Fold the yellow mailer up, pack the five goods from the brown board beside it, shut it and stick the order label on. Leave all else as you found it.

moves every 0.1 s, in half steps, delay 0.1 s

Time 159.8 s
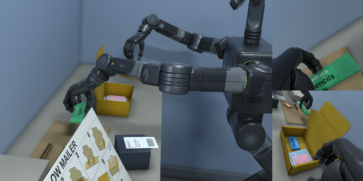C521 R511619670500597476429483431039t515520625i521574625m504574625r488575621l472577609e597604715 L459641552497600500600503506040t515485624i523431625m506431625r490457556l478458551e541583497

L602476539498504499500
L603474542500506500500
L599478549500506500500
L582480564500506500500e492482522
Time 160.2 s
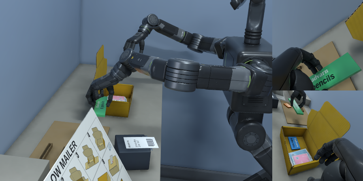C521 R511619670500597476429483431039t515520625i521574625m504574625r488575621l472577609e597604715 L480636560496600500600504503040t515485624i523431625m506431625r490457556l478458551e544578491

L564486583e480482550
L537494597500504500500e471486577
L517500606500504500500
L503502611500504500500
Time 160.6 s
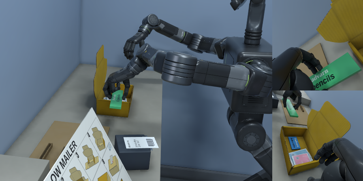C521 R511619670500597476429483431039t515520625i521574625m504574625r488575621l472577609e597604715 L493634576495600500600505500040t515485624i523431625m506431625r490457556l478458551e541575499

L502504609500504500500
L500502608502504501500e483506607
L501504607502504501500e491504603
L500504608502504501500
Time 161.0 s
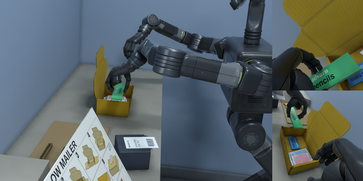C521 R510619670500597476429483431039t515520625i521574625m504574625r488575621l472577609e596604715 L493635598496600500600504497040t515485624i523431625m506431625r490457556l478458551e536576520

L500504608502504501500
L500510605500504503500e505546605
L499522597500504503500e510570596
L497554562e509592562
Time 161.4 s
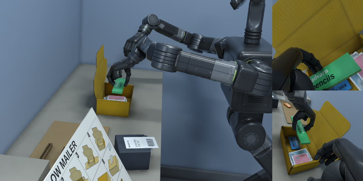C521 R511619670500597476429483431039t515520625i521574625m504574625r488575621l472577609e597604715 L492636620495600500600505494040t515485624i523431625m506431625r490457556l478458551e536580541

L494582521e507588526
L493592492e505588504
L496584486e505572497
L499564489
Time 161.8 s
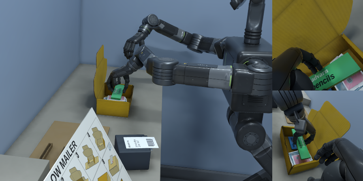C521 R511619670500597476429483432039t515520625i521574625m504574625r488575621l472577609e596604715 L491651628495600500600505493040t515485624i523431625m506431625r490457556l478458551e538597549

L501546496t501486499i500507499m499506499
L501524498t500495500i500502500m500502500
Lt500501500i500499500m500499500
Lt500501500
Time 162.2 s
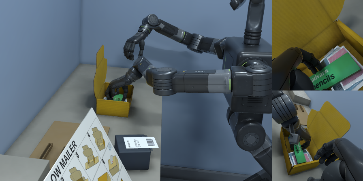C521 R511619670500597476429483431039t515520625i521574625m504574625r488575621l472577609e596604715 L491662627495600500600505493041t515486625i524431626m506430626r490457556l478458551e539605548

Lt500502499i500498499m500498499
Lt500502500i500498500m500498500
Lt500505500i500493500m500493500r500501501l500501501
Lt500509500i500486500m500486500r500501502
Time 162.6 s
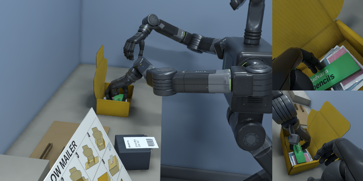C521 R511619670500597476429483431039t515520625i521574625m504574625r488575621l472577609e596604715 L491662627495600500600505493045t515488624i524428625m506428625r490457556l478458551e539605548

Lt500506500i500487500r500502506l501502505
Lt500501500r500501504l501501504
Lr500502507l501501506
hold
